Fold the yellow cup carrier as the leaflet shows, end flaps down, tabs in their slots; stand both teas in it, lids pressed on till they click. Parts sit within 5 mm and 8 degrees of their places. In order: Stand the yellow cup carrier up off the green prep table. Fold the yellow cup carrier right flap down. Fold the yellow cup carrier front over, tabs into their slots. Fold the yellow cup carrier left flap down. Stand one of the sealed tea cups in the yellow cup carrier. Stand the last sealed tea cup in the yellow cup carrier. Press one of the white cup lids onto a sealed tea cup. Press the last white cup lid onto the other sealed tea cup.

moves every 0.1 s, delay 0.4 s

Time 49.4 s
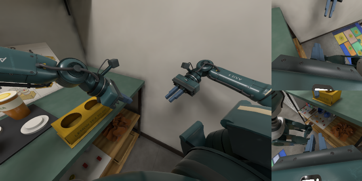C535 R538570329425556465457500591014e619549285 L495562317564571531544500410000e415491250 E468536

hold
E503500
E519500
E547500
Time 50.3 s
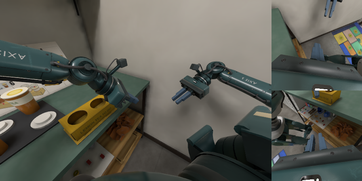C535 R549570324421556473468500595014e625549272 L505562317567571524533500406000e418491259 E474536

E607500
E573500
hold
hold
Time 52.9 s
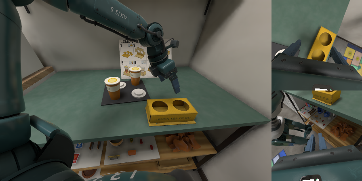C535 R606570252429556543552500586014e614549160 L536554335547588506531490405102e447479302 E524536

L468495545499482508500e494520519
L468498545499485506500e493524521
L468500546500488505500e493527521
L469501545500490504500e495528520
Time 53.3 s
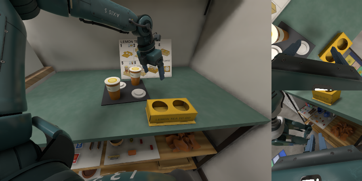C535 R606570252429556543552500586014e614549160 L524551353535593515556492417102e442484307 E524536

L471502541500491503500e498527519
L478502530500493503500e500521514
L486501519500496502500e502514509
L494500510500498501500e502507505
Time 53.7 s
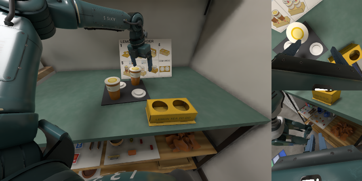C535 R606570252429556543552500586014e614549160 L509550375521596520575498433102e439493316 E524536

L498501504
L500500501
hold
hold
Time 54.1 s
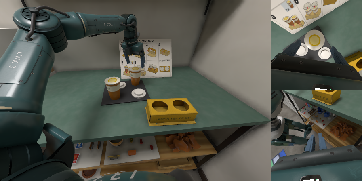C535 R606570252429556543552500586014e614549160 L500551387516597521580500440102e439503322 E524536

L500506503
L500514506
L501524509
L503529509
L504526507
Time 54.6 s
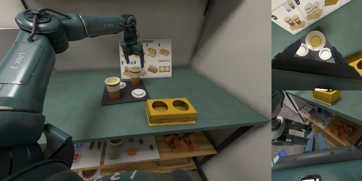C535 R606570252429556543552500586014e614549160 L500551388516597521580500440102e439504323 E524536

L503519505500500500473
L502510503
L501504501
hold
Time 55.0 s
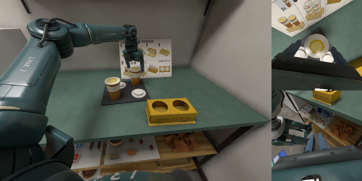C535 R606570252429556543552500586014e614549160 L501561391516597521580500441102e440508325 E524536

hold
L500493499
L500483499500500500494
L502467498
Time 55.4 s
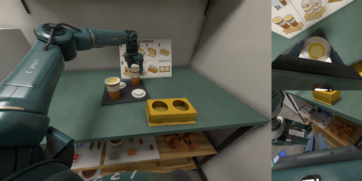C535 R606570252429556543552500586014e614549160 L502565392515597521580500441081e442510326 E524536

L504458494500501500500
L510463486500505500500
L517474476500509500500
L524485467500513500500
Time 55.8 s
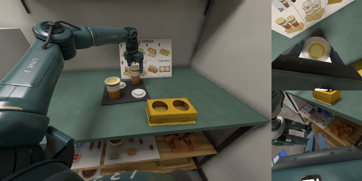C535 R606570252429556543552500586014e614549160 L501562392515597521580500441080e442509326 E524536

L528491461500516500500e498489493
L530496458500517500500e500489493
L531496457500517500500
L530496457500516500500
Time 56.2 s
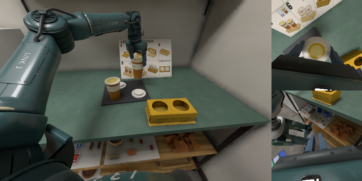C535 R606570252429556543552500586014e614549160 L506548386517597519576500435080e443504323 E524536

L531496456499516500500
L530497457499516500500
L531497456500517500500
L530497458500517500500e515494496
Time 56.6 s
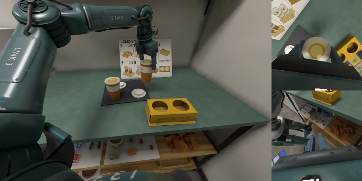C535 R606570252429556543552500586014e614549160 L520545366521597515555501417080e443499321 E524536

L530499457500517500500e517494496
L529503458500516500500e518496497
L528505460500515500500e519499498
L520505470499511500500e515500498
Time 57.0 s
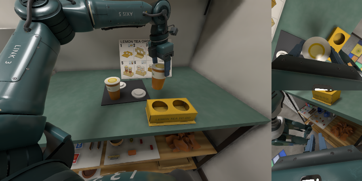C535 R606570252429556543552500586014e614549160 L533544347524597509533500406080e447497319 E524536

L512503482499507500500
L506501492
L502499497500501500500
L501499499
